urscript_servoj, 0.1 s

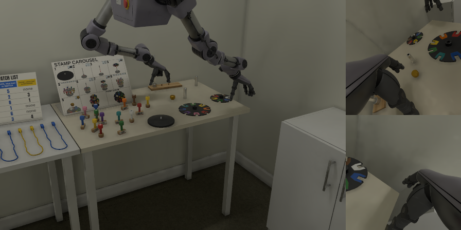R joints 33 -16 36 152 35 -157, 604 17 890, 0 0 -100, 100 0 0, 96, tips 15 -12 123, 26 105 124, 5 106 125, -16 106 122, -40 102 103. L joints -37 20 113 9 -38 13, 273 357 918, 0 0 -100, -100 0 0, 96, tips 15 12 123, 26 -105 124, 5 -106 125, -11 -40 67, -27 -38 60. Torso joints 668. Base. Camera -670 -1445 1608, 45 79 -41, 87 -49 1
servoj([0.5815, -0.2759, 0.6216, 2.6495, 0.6133, -2.7467]) # right
rq_move(0) # right
set_thumb([0.015, -0.012, 0.123]) # right
set_index([0.026, 0.105, 0.124]) # right
set_middle([0.005, 0.106, 0.125]) # right
set_ring([-0.016, 0.106, 0.122]) # right
set_little([-0.040, 0.102, 0.103]) # right
servoj([-0.6481, 0.3574, 1.9689, 0.1557, -0.6641, 0.2218]) # left
rq_move(0) # left
set_thumb([0.015, 0.012, 0.123]) # left
set_index([0.026, -0.105, 0.124]) # left
set_middle([0.005, -0.106, 0.125]) # left
set_ring([-0.011, -0.040, 0.067]) # left
set_little([-0.027, -0.038, 0.060]) # left
set_torso([0.668])
set_base([0.000, 0.000, 0.0000])

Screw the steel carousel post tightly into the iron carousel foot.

servoj([0.5806, -0.2760, 0.6233, 2.6500, 0.6137, -2.7473]) # right
servoj([-0.6449, 0.3446, 1.9419, 0.0804, -0.6462, 0.3530]) # left
rq_move(2) # left
set_thumb([0.015, 0.006, 0.124]) # left
set_index([0.025, -0.100, 0.125]) # left
set_middle([0.005, -0.100, 0.125]) # left
set_ring([-0.011, -0.040, 0.066]) # left
set_little([-0.027, -0.037, 0.060]) # left
